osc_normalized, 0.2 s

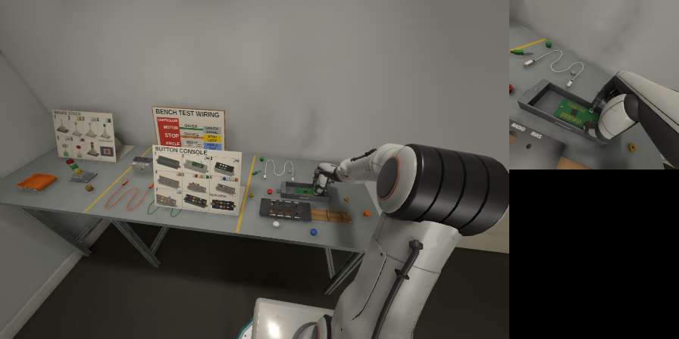R 684 -51 921, 5 17 -98, 100 -1 5, 26, tips 21 34 176, 21 100 178, 9 64 89, -14 60 80, -31 59 73. Base. Head 8 41. Camera 24 168 1579, 75 11 -66, 14 -99 0

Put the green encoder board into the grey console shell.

[-0.002, -0.001, 0.027, 0.000, 0.000, 0.000, 0.83, 0.000, 0.000, 0.000, 0.000, 0.000, 0.000, 0.000, 0.000, 0.000, 0.000, 0.000, 0.000, 0.000, 0.000, 0.000, 0.000, 0.000, 0.000, 0.000, 0.000]
